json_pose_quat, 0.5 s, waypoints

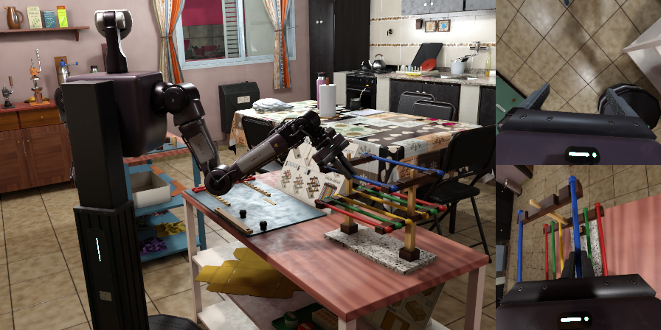R 109 -776 280, 0 -64 -77, -72 53 -45, 11. L 386 462 66, 13 9 -99, 0 -100 -9, 110. Base. Camera -1305 -993 725, 89 35 -27, 35 -93 -5
{"right": {"position": [0.109, -0.776, 0.280], "rotation": [0.132, 0.369, -0.864, 0.316], "gripper": 0.011}, "left": {"position": [0.386, 0.462, 0.066], "rotation": [0.043, -0.997, 0.000, -0.063], "gripper": 0.110}, "base": [0.000, 0.000, 0.000]}

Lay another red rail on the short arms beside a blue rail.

{"right": {"position": [0.108, -0.777, 0.280], "rotation": [0.130, 0.371, -0.863, 0.317], "gripper": 0.021}, "left": {"position": [0.386, 0.462, 0.065]}}
